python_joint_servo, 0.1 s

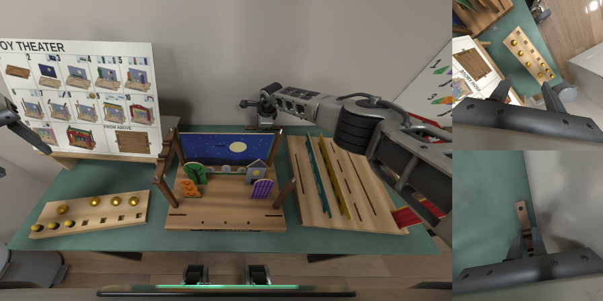R joints 72 9 -97 34 -102 54 -59, 645 -145 22, 31 0 -95, 95 0 31, 18. L joints 114 94 -97 128 -80 104 -99, 289 374 281, 0 0 -100, -71 71 0, 60. Torso joints 423. Base. Head 0 52. Camera 115 0 529, 61 0 -79, 0 -100 0
right.servo_j([1.251, 0.152, -1.688, 0.589, -1.784, 0.944, -1.027])
right.gripper.move(0.018)
left.servo_j([1.998, 1.632, -1.698, 2.231, -1.401, 1.822, -1.733])
left.gripper.move(0.060)
torso.move(0.423)
base.move(0.000, 0.000, 0.000)
head.move(0.001, 0.909)

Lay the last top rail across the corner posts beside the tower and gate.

right.servo_j([1.248, 0.150, -1.688, 0.584, -1.782, 0.944, -1.030])
right.gripper.move(0.000)
left.servo_j([1.997, 1.631, -1.699, 2.231, -1.401, 1.822, -1.733])
head.move(0.001, 0.908)
